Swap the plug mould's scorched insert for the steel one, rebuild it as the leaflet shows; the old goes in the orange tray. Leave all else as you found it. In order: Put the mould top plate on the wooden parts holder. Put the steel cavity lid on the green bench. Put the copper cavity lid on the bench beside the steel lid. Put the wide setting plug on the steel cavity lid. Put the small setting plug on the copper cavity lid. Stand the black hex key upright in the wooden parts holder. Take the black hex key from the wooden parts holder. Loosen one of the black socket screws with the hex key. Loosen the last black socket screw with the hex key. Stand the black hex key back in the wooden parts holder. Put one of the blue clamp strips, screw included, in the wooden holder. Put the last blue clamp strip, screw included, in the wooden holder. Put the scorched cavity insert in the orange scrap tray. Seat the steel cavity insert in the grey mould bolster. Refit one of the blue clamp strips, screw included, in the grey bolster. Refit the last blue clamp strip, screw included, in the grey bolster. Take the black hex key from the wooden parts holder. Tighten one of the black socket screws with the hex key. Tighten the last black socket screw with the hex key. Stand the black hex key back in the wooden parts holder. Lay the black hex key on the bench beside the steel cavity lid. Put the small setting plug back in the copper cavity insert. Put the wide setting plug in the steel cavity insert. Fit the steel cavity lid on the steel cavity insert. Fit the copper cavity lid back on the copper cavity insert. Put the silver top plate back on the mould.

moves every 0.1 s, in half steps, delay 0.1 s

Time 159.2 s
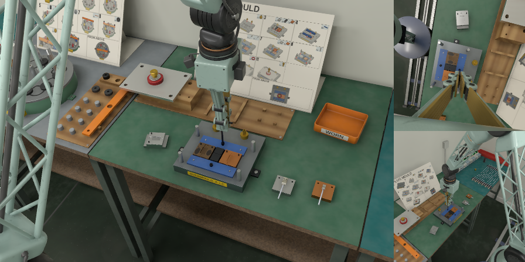C546 R498693446500600500536500593004e453515390

R501502502500432500500
R501502504500414500500
R501502504500412500500
R499502504500412500500
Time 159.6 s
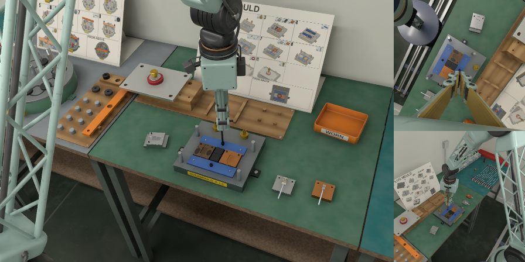C546 R498693447500600500499500600004e454515390

R499502502500412500500
R498502501500410500500
R498502501500410500500
R498502501501410498500
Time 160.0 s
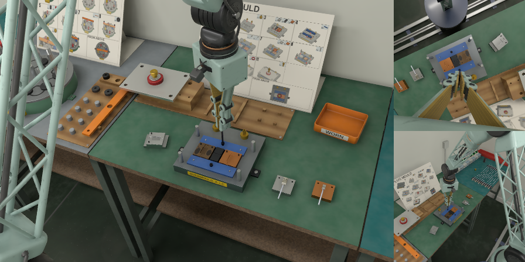C546 R498693448499600500440499580004e454515391

R498502501500410500500
R498502501498410499500
R496502501498412499500
R496502499501412498500
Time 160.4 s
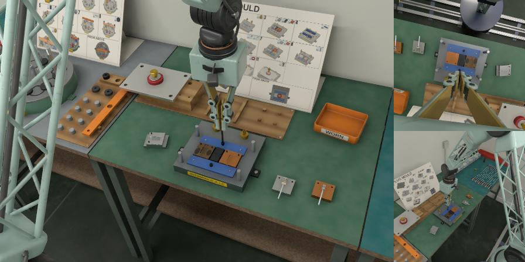C546 R497693448499600500404499529004e453515391

R496502499501412498500
R498502499500412500500
R498502499498412499500
R499502498500414500500
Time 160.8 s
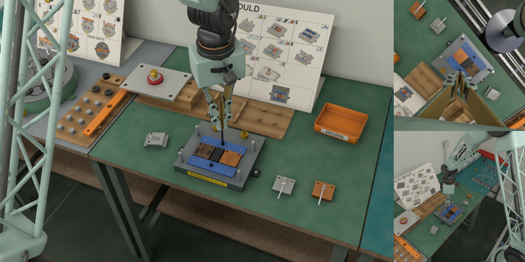C546 R496693448500600500405500468004e453515391

R497502497501414498500
R499502498501414498500
R499502498498414499500
R501502498498414499500
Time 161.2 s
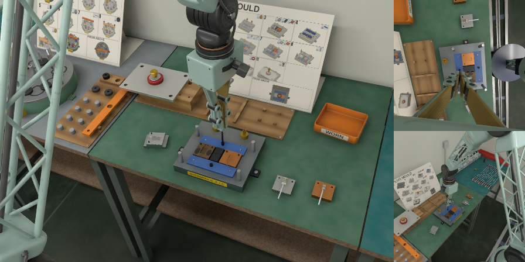C546 R495693448500600501440501420004e452514390

R501502498500414500500
R499502496501416498500
R501502496500414500500
R501502496500414500500
